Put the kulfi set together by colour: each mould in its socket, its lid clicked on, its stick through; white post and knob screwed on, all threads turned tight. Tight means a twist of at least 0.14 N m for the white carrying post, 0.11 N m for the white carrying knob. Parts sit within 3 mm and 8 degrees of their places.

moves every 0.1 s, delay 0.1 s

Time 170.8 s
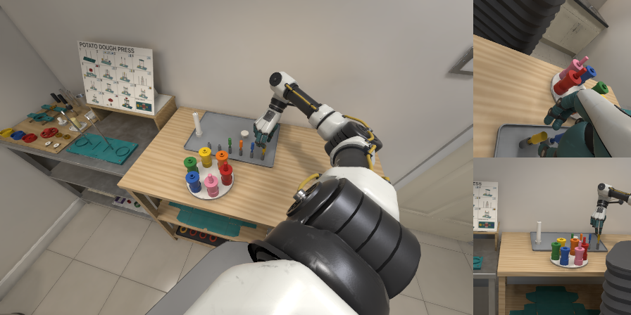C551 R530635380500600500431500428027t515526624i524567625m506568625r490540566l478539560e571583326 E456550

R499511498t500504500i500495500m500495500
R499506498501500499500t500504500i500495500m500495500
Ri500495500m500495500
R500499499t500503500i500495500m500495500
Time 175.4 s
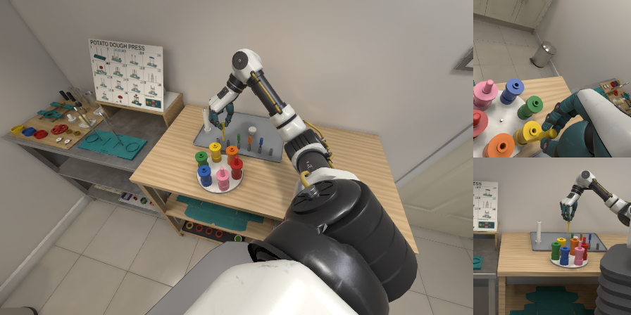C550 R487610380501600501408501461006t515535624i524556625m506556625r490543556l478542551e550594334 E456550

R510502506499501501500
hold
hold
hold
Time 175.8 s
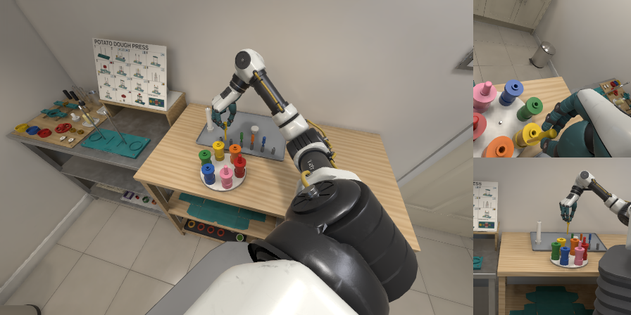C551 R488611381500600500408500462006t515535624i524556625m506556625r490543556l478542551e548593332 E456550

hold
hold
hold
hold
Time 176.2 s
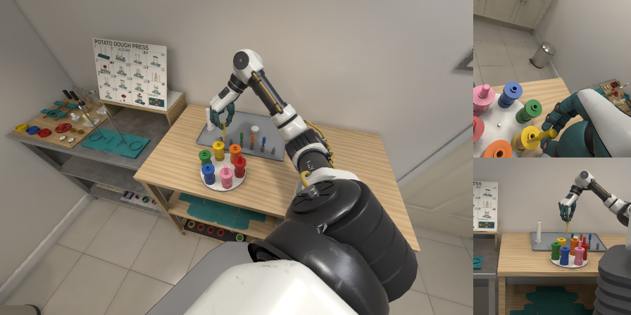C550 R487611380501600500408501461006t515535624i524556625m506556625r490543556l478542551e549594333 E456550

hold
hold
R496499498500501500500
R492500498500503500500
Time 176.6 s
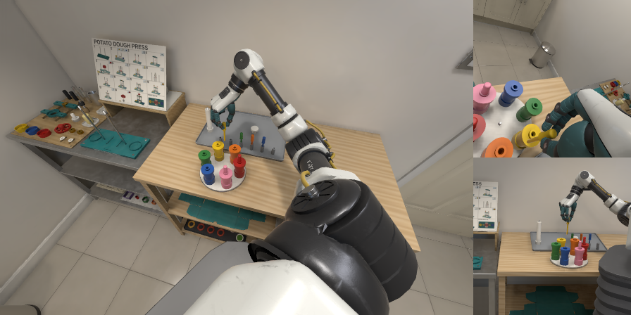C551 R488611380500600500408500462006t515535624i524556625m506556625r490543556l478542551e548594332 E456550

R487501499500506500500
R484502501501508500500
R485502501501507500500
R489501500500505500500
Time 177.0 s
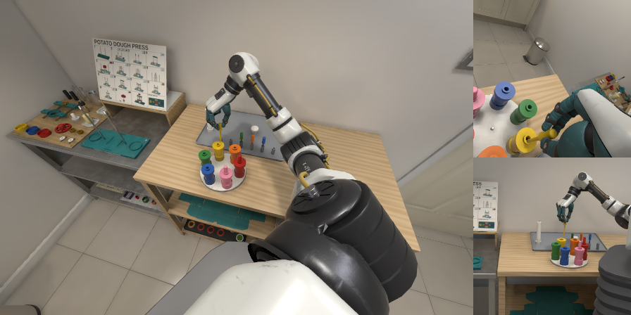C551 R483612381500600500405500469006t515535624i524556625m506556625r490543556l478542551e545596332 E456550

R494500499
hold
hold
hold
R499503498501500500500
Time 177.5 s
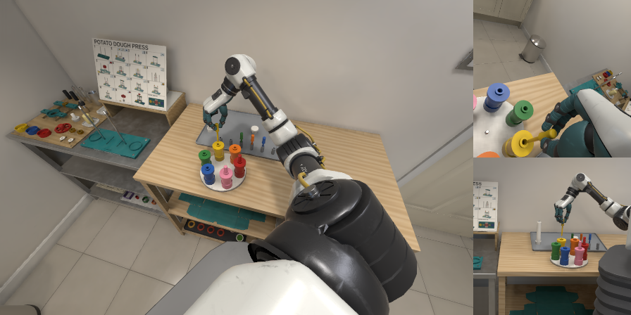C551 R481613381500600500404500472006t515535624i524556625m506556625r490543556l478542551e542598331 E456550

R499508497
R499515497t500510497i500496499
R500518498
R500523499
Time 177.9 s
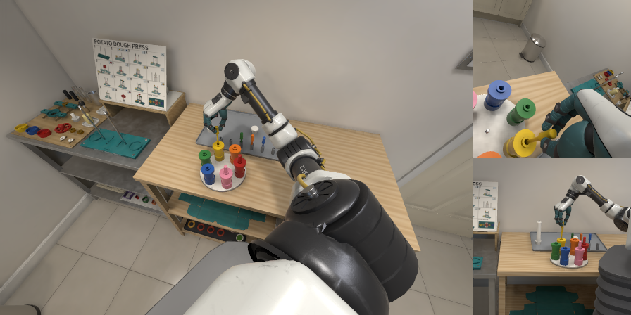C551 R480616381500600501404500472006t515535624i524556625m506556625r490543556l478542551e543599330 E456550

R500526499
R500526498
R499522498
R500515498
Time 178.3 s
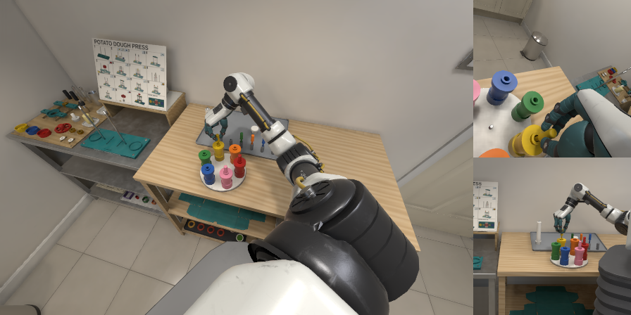C551 R480628381500600500404500472006t515535624i525556625m506556625r490543556l478542551e543603327 E456550

R500509499
R500503499
hold
R500500498
hold
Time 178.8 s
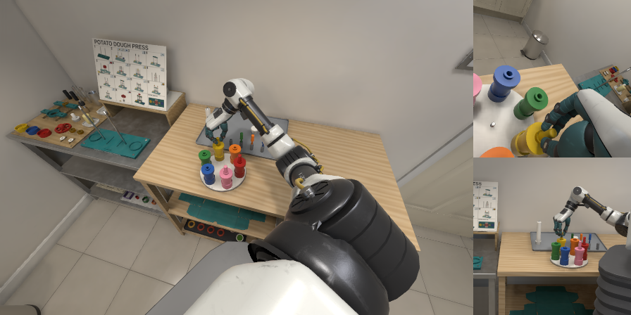C551 R480631381500600501404500472006t515535624i525556625m506556625r490543556l478542551e543605326 E456550

hold
R500499499t500508497i499497499
R500498499t500504499i499499500m500498499
Rt500499500i500501500m500501500
R500496499t500497500i500502500m500503500
R499488499t500496500i500504500m500504500
R500479499t500490500i501512500m500511500r500499502l500499502
R502476500t500494500i500510500m500509500r500498506l500499503
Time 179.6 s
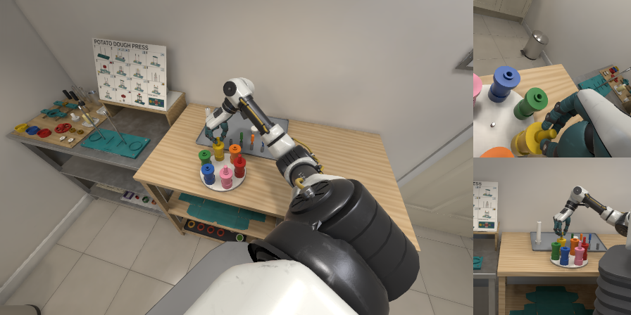C551 R480630381500600500404500472012t515532624i524558626m506559625r490543556l478542551e543604326 E456550

R507479503500501500500r500498504l501497504
R513485508i499501500r500497504l501499505
R520490514500502500500i499500500r500498504
R527495518500503500500l500500503
